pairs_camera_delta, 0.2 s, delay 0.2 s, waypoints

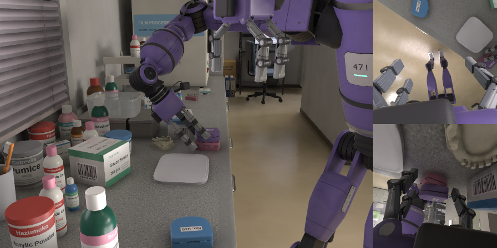R 31 35 1140, 65 70 30, -12 -30 95, 86. L 110 -97 714, 1 96 29, -64 -22 74, 128. Camera 407, -1 -96 -29

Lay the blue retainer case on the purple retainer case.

R: position x=-3 y=-36 z=-9 rotation rx=-0.5 ry=-0.4 rz=-0.1 | L: position x=-20 y=+47 z=-13 rotation rx=+1.5 ry=-10.4 rz=-3.1 grip=-20
